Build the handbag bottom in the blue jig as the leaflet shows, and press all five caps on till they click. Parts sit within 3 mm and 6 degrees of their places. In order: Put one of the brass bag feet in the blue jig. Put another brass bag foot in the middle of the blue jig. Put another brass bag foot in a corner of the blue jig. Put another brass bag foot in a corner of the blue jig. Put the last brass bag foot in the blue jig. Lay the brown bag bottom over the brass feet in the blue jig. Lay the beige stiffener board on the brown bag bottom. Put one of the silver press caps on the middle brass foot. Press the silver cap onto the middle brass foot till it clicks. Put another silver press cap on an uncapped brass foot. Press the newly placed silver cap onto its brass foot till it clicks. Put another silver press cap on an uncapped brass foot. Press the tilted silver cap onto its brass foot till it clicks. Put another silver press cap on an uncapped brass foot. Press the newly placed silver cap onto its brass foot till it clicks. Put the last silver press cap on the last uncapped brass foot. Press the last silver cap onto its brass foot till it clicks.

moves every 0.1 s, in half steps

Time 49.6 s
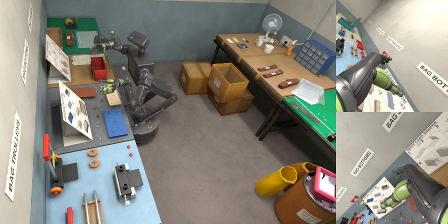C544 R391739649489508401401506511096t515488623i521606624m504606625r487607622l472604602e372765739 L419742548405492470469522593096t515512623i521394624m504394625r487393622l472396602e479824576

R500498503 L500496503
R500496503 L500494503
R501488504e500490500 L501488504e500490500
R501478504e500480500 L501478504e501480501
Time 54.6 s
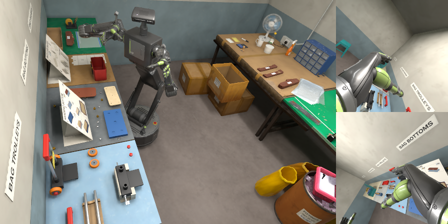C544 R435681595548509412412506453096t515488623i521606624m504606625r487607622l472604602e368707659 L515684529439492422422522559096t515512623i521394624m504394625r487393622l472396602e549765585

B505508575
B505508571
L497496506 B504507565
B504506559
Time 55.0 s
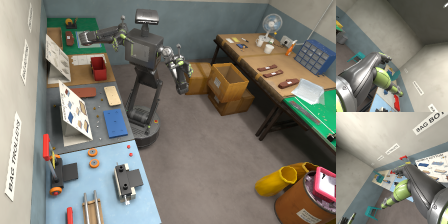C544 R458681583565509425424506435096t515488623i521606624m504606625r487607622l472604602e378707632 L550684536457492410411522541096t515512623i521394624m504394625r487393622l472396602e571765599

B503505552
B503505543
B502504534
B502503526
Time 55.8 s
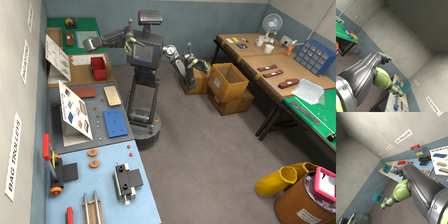C544 R476681578577508436436506423096t515488623i521606624m504606625r487607622l472604602e389707613 L575684547472492404406522525096t515512623i521394624m504394625r487393622l472396602e585765612

hold
hold
hold
R497498503i499500500m500493500r500499500
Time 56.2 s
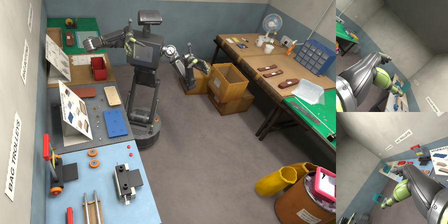C544 R476681578577509436436506423096t515488623i521606624m504606625r487607622l472604602e389707613 L575684547472492404406522526096t515512623i521394624m504394625r487393622l472396602e585765612

Ri497500500m500467494r500480501l501492504
Ri495500500m501444473r501448487l503463506
Ri495500500m502448456r502437457l507439486
Rm501471460r502456447l506445457
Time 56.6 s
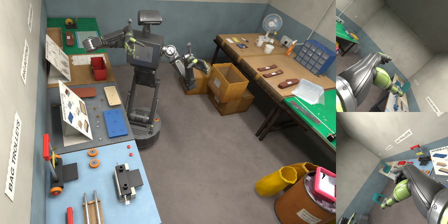C544 R476681578577509436436506423076t515488623i517605624m505552601r488556608l474567608e389707613 L575684547472492404406522525096t515512623i521394624m504394625r487393622l472396602e585765612

Rm501491478r502484459l505472452
Rm501498493r501498486l501496471
Rm501499494r500500498l500501491
Rm500500495r500500498l500500498
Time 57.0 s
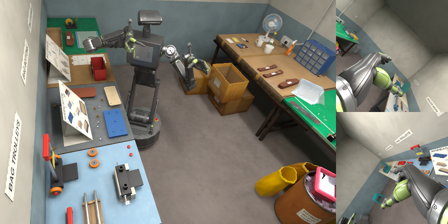C544 R476681578577509437436506423072t515488623i515605624m506543578r490539570l479539561e389707613 L575684547472492404406522525096t515512623i521394624m504394625r487393622l472396602e585765612

Rr500501496l500500498
hold
hold
hold
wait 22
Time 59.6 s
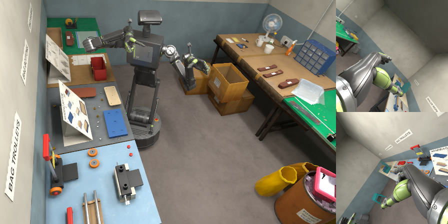C544 R476681578577509436436506423072t515488623i515605624m506544574r490540566l479539559e389707613 L575684547472492404406522525096t515512623i521394624m504394625r487393622l472396602e585765612

R490518499504506501500t500511502i500483502
R480540492510512504500
R474562484516518507500t500512501i500485501e487492510
R470580477520524508500t500510500i500490500e483468520
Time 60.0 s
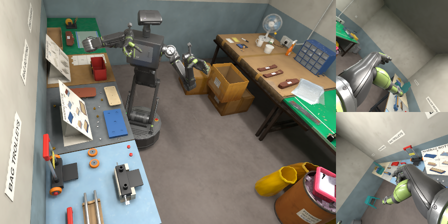C544 R472692575569517430428510431051t515500625i515588626m506544574r490540566l479539559e388707613 L575684546472492404406522525096t515512623i521394624m504394625r487393622l472396602e585765612

R466590475521526509500t500509500i500489500e483460523
R463592475523528508500t500510500i500489500e493462519
R460592478524528509500t500510500i500489500e499462516
R459592480523528511500t500509500i500490500e507466510
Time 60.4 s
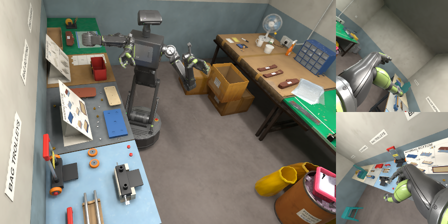C544 R463713569552534422415515449032t515512625i515575626m506544574r490540566l479539559e386699618 L575684547472492404406522525096t515512623i521394624m504394625r487393622l472396602e585766612

R454592484520524508500t500508500i500494500e503490503
R452594487519520507500t500509500i500496500e496502501
R447592491516518507500t500506500e492514500
R445590497516518507500t500510498i501487497m500500499r500500499l500500499e486528497
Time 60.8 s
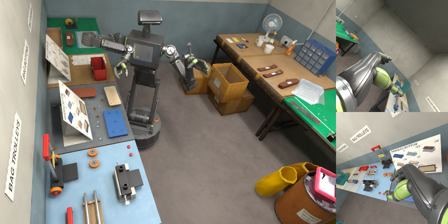C544 R452734565538546420408515465021t515521625i515570626m506543574r490540566l479539559e385698618 L575684546472492404406522525096t515512623i521394624m504394625r487393622l472396602e585765612

R442590500514516505500t500504499i500499499m501500500r500500501l500500501
R443588501514516505500t501513497i501488497m500500499r500500499l500500499
R443588501514516505500t500500501i499506501m500500501r500500501l500500501e490520502
R442588500514516505500e494512503
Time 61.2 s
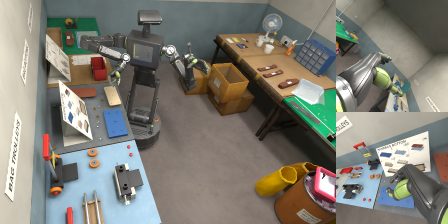C544 R439754565526556421404515478010t516529624i516563624m506543574r490540566l478539559e382706618 L575684546472492404406522526096t515512623i521394624m504394625r487393622l472396602e585765612

R442588500514516505500
R442590503514518505500
R439588508513518507500t500499500
R439586514513516507500
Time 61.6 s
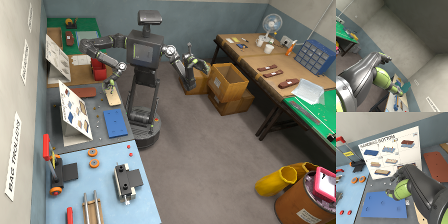C544 R426774565514565425401512492016t515525625i515568625m506543575r490540567l478539560e379714619 L575684546472492404406522526096t515512623i521394624m504394625r487393622l472396602e585765612

R440584522516518507500
R440582531517520505500
R440578539517520505500
R442574546516520507500
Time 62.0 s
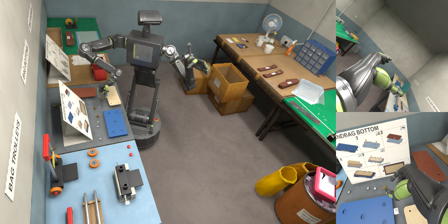C544 R413793572501574432401508508016t515525625i515568625m506543575r490540567l478539560e376723621 L575684547472492404406522526096t515512623i521394624m504394625r487393622l472396602e585765612

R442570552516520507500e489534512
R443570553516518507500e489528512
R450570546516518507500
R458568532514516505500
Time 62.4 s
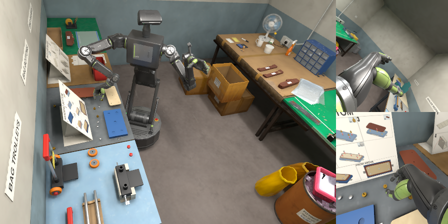C544 R401809583488581442402501522016t515525625i515568625m506543575r490540567l478539560e373730623 L575684547472492404406522525096t515512623i521394624m504394625r487393622l472396602e585765612

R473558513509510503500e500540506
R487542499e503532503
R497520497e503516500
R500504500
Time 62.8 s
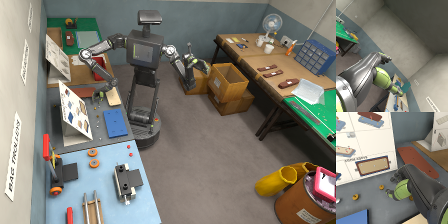C544 R398817583486582444403500525016t515525625i515568625m506543575r490540567l478539560e374737624 L575684546472492404406522525096t515512623i521394624m504394625r487393622l472396602e585765612

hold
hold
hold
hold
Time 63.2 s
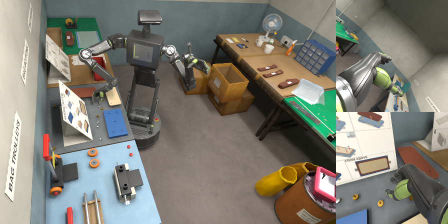C544 R398817583486582444403500525016t515525625i515568625m506543575r490540567l478539560e374737624 L575684547472492404406522525096t515512623i521394624m504394625r487393622l472396602e585765612

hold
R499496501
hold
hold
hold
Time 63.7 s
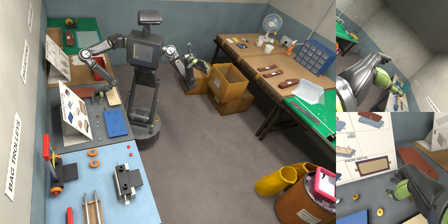C544 R398817583486582444403500525016t515525625i515568625m506543575r490540567l478539560e374737624 L575684547472492404406522525096t515512623i521394624m504394625r487393622l472396602e585765612

R514492505500496500500
R531488508501490499500
R550488506503486500500
R562490507503484500500
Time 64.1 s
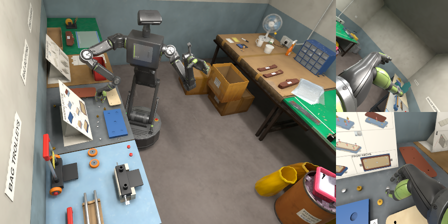C544 R406815584490583445401500517016t515525625i515568625m506543575r490540567l478539560e376736622 L575684547472492404406522525096t515512623i521394624m504394625r487393622l472396602e585765612

R565492507504482499500
R557496507504484499500
R538504503501488499500
R523510500501494499500
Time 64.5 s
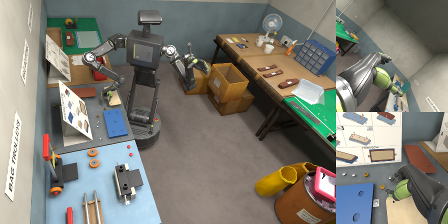C544 R417815585497584446400500507016t515525625i515568625m506543575r490540567l478539560e382738617 L575684546472492404406522525096t515512623i521394624m504394625r487393622l472396602e585765612

R507508498
hold
hold
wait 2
R496512490
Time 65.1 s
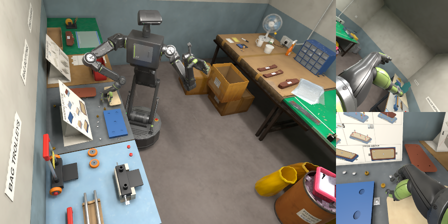C544 R418816584497584446400500507016t515525625i515568625m506543575r490540567l478539560e383739616 L575684547472492404406522525096t515512623i521394624m504394625r487393622l472396602e585765612

R491526478499498499500
R490532473
R491532475
R494530480
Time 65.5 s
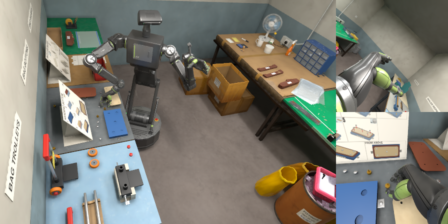C544 R416823579498584446400501506016t515525625i515568625m506543575r490540567l478539560e384742616 L575684546472492404406522525096t515512623i521394624m504394625r487393622l472396602e585765612

R497524489
R499512496
R499502501
hold
hold
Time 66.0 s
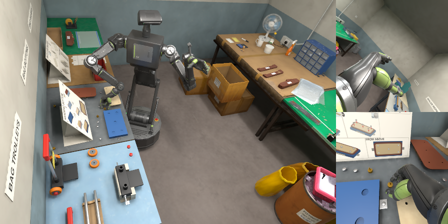C544 R416826577498584446400501506016t515525625i515568625m506543575r490540567l478539560e385743616 L575684547472492404406522525096t515512623i521394624m504394625r487393622l472396602e585765612

hold
Rt500506500i500496500
hold
Rt500506500i500496500
Rt500504500i500496500
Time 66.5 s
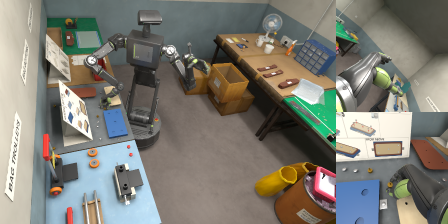C544 R416826577498584446400501506009t515530625i515565625m506543574r490540567l478539560e385743616 L575684547472492404406522525096t515512623i521394624m504394625r487393622l472396602e585765612

Ri500496500
Rt500503499i500498499r500500499
Rt500509498i501493498m500500498r500500498l501500498
Rt501514495i502488496m500500497r500500497
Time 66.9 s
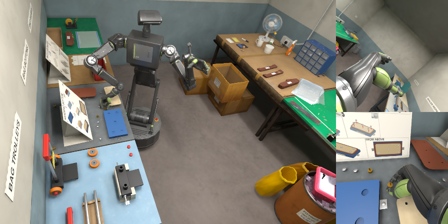C544 R416826577498584446400501506005t515533624i515563625m506544574r490540566l478539560e385743616 L575684547472492404406522525096t515512623i521394624m504394625r487393622l472396602e585765612

Rt501514495i502487496r500500497l501500497
Ri502487496m500500497r500500497l501500497
Rt501512496m500500497r500500497
Rm500500497r500500497l501500498
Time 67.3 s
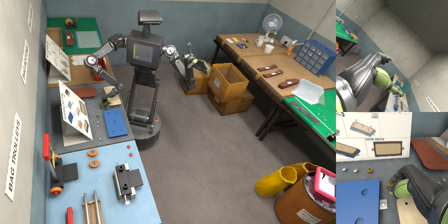C544 R416826577498584446400501506003t515534624i516562625m506544570r490540562l479539556e385743616 L575684547472492404406522525096t515512623i521394624m504394625r487393622l472396602e585765612

Rm500500497r500500497l500500498
R499486501
R499466501m500500497r500501497l500500498
R503448494500496500500
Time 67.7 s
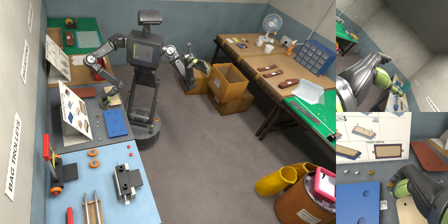C544 R416821577498584446400501505004t515534624i516562625m507544567r491540559l479539553e384741616 L575684546472492404406522525096t515512623i521394624m504394625r487393622l472396602e585765612

R508438480500488500500m500500497l500501498
R519448457500482500500m500500497r499501498
R531470430500478500500
R539486413500476500500e538480472
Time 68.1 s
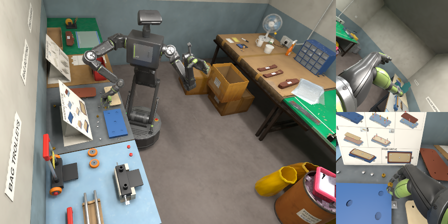C544 R422813565505584446400501491004t515534624i516562625m507544564r490541557l479540552e385734614 L575684547472492404406522525096t515512623i521394624m504394625r487393622l472396602e585765612

R541492409500476500500m500501499r500502499l500501499
R541490409499478499500
R541490411499478499500
R541490411499476501500
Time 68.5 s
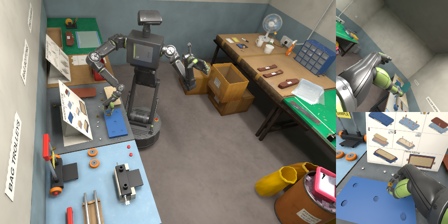C544 R431811544514584448403501474004t515534624i516562625m507545563r490543556l478541551e393731608 L575684546472492404406522525096t515512623i521394624m504394625r487393622l472396602e585765612

R539492410499476501500
R539492410499476499500
R539494410499478499500
R537502416499480499500
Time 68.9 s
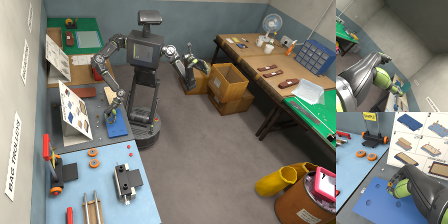C544 R440810524523584451409500458004t515534624i516562625m507545563r490543556l478541551e403732604 L575684546472492404406522525096t515512623i521394624m504394625r487393622l472396602e585765612

R534514427500480500500
R523524447500484500500
R511532477
R500526497499498499500 L496496504
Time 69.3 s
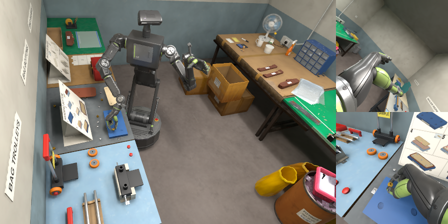C544 R445816515527584454413500450004t515534624i516562625m507545563r490543556l478541551e412738602 L575684546472492404406522525096t515512623i521394624m504394625r487393622l472396602e585765612

R497512503
R497502503
R499500504
hold
hold
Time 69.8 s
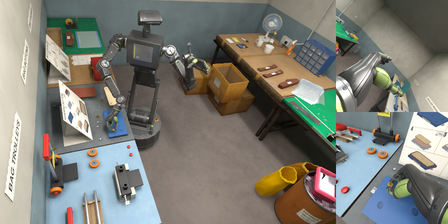C544 R445817515527584453413500450004t515534624i516562625m507545563r490543556l478541551e412740602 L575684547472492404406522525096t515512623i521394624m504394625r487393622l472396602e585765612

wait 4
R497496503
hold
hold
hold
R499508501
R499518501
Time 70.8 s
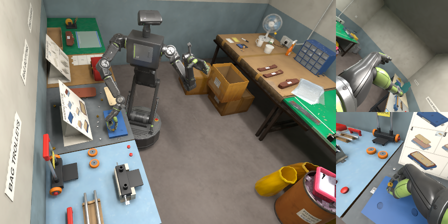C544 R445817515527584453413500450004t515534624i516562625m507545563r490543556l478541551e413740602 L575684547472492404406522525096t515512623i521394624m504394625r487393622l472396602e585765612

R499520501
R499512501
R497506503
R497500503
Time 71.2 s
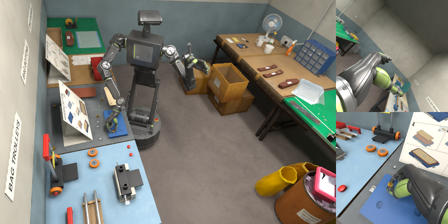C544 R445821514527584453413500450004t515534624i516562625m507545563r490543556l478541551e414743603 L575684546472492404406522525096t515512623i521394624m504394625r487393622l472396602e585765612

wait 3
Rt501506498i501493498
Rt500499500i500499500
Rt500498500i500502500
Rt500496500i500504500
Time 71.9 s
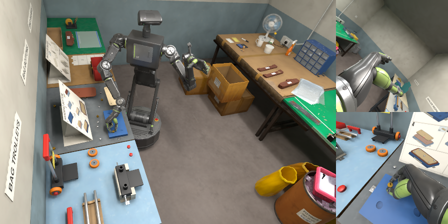C544 R445821514527584453413500450007t515532624i515563625m507545563r490543556l478541551e414743603 L575684547472492404406522525096t515512623i521394624m504394625r487393622l472396602e585765612

Rt500493500i500506500m500500502r500499502l500499501
Ri500506500m500499507r500497503l501497503
Ri500503500m500498508r500498506l501498505
Rm500499507r500499504
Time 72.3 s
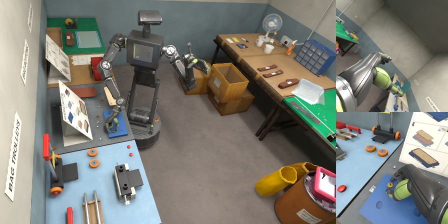C544 R445821514527584453413500450016t515526624i515569625m507543570r490540560l479539555e414743603 L575684547472492404406522525096t515512623i521394624m504394625r487393622l472396602e585765612

Rm500500505r500500503
Rm500500502r500500502l500500502
Rm499500502r500500502
R497496503r500500502l500500502
R496484507r500500502
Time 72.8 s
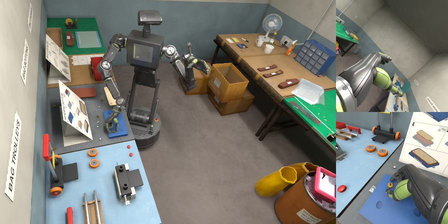C544 R445821514527584453413500450016t515525624i516569625m506543573r490541563l478539557e414743603 L575684547472492404406522525096t515512623i521394624m504394625r487393622l472396602e585765612

R493466513r500500502l501500502
R486458531501506501500r500500502
R477458558503518500500l500500501
R470466580506524500500e455458509
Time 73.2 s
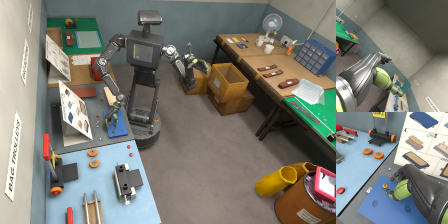C544 R442813521524585452411501455016t515525624i516569625m506543574r490541566l479539559e407736603 L575684546472492404406522525096t515512623i521394624m504394625r487393622l472396602e585765612

R465476594506524500500e456464511
R464486601506526500500
R462492603506528500500
R464494601508530500500
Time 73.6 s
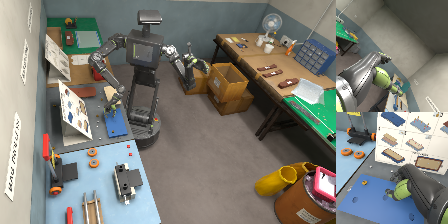C544 R434810542515586452404502474016t515525624i516569625m506543574r490540566l478539559e397730606 L575684547472492404406522525096t515512623i521394624m504394625r487393622l472396602e585765612

R464494601508530500500
R465496603507530501500
R462496603507530501500
R462496603508530500500
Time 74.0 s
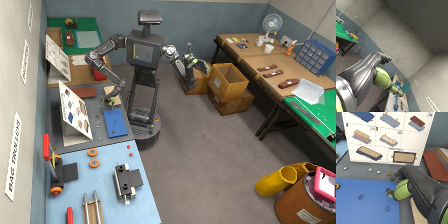C544 R426809564505589454400503495016t515525624i516569625m506543574r490540566l478539559e389730610 L575684547472492404406522525096t515512623i521394624m504394625r487393622l472396602e585765612

R462496603508530500500
R464496601507530501500
R462496600507532501500
R462496600507532501500
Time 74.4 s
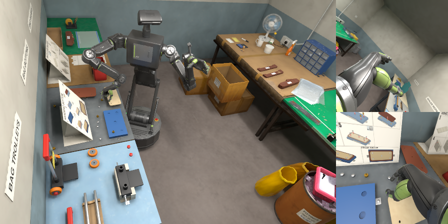C544 R418808585495591459402502518016t515525624i516569625m506543574r490540566l478539559e382732615 L575684547472492404406522525096t515512623i521394624m504394625r487393622l472396602e585765612

R464498601506530500500e468506525
R465504594506528500500e474504522
R466514578507526501500e483502514
R474524553506520500500e492504509
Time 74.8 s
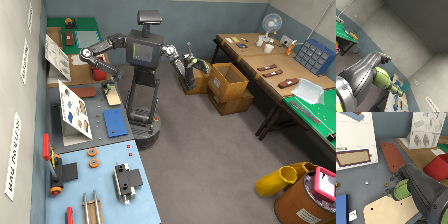C544 R410809605487593465407501538016t515525624i516569625m506543574r490540566l478539559e377733620 L575684547472492404406522526096t515512623i521394624m504394625r487393622l472396602e585765612

R486532523503510500500
R493528504
R499514501
hold
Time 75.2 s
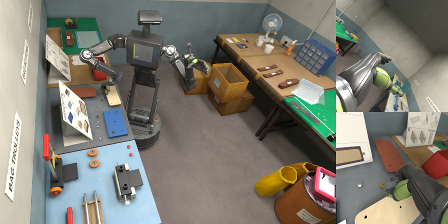C544 R408815607485593466409501542016t515525624i516569625m506543574r490540566l478539559e377735620 L575684546472492404406522525096t515512623i521394624m504394625r487393622l472396602e585765612

hold
R499498501
hold
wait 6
R494514494
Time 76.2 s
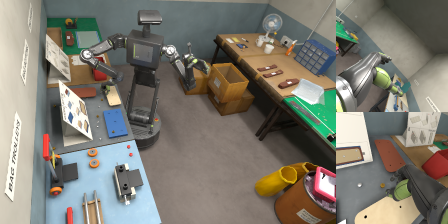C544 R408815607485593466409501542016t515525624i516569625m506543574r490540566l478539559e377735620 L575684547472492404406522525096t515512623i521394624m504394625r487393622l472396602e585765612

R487530485
R484538482
R486538483
R490532487
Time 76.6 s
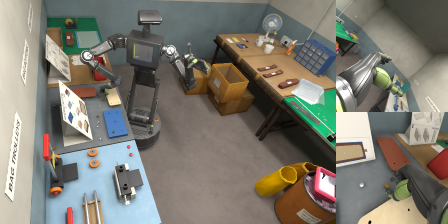C544 R406822604485593466409501542016t515525624i516569625m506543574r490540566l478539559e377738621 L575684546472492404406522525096t515512623i521394624m504394625r487393622l472396602e585765612

R493524493
R497512497
hold
hold
hold
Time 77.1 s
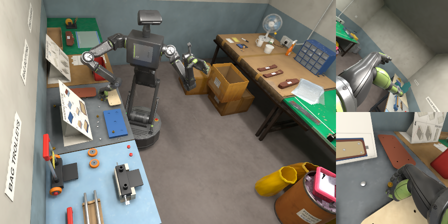C544 R405826602485593466409501542016t515525624i516569625m506543574r490540566l478539559e378740620 L575684547472492404406522525096t515512623i521394624m504394625r487393622l472396602e585765612

hold
Rt500504500i500491500
hold
Ri499496500
Rt500503500i500497500
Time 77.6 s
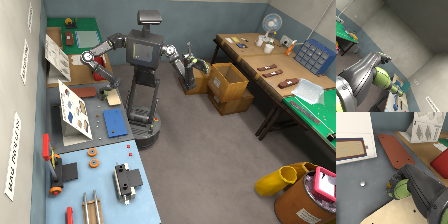C544 R405826602485593466409501542009t515529624i515562625m506543574r490540566l478539559e378740621 L575684547472492404406522525096t515512623i521394624m504394625r487393622l472396602e585765612

Rt500503500
hold
Rt500501500
Rt501506499i501493498m500500499r500500499l501501499
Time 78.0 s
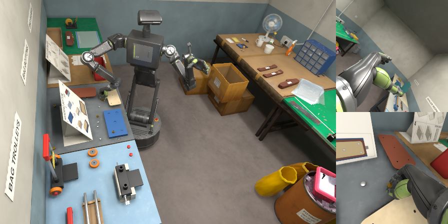C544 R405826602485593466409501542007t515530624i516561626m506543574r490540566l478539559e378740621 L575684547472492404406522525096t515512623i521394624m504394625r487393622l472396602e585765612

Rt501511497i502488496m501500497r500500497l501500497
Rt501513496i502487495l501501497
Rt501514496i502486496m500500497r500500497
Ri502487496m500500497r500500497l501500498
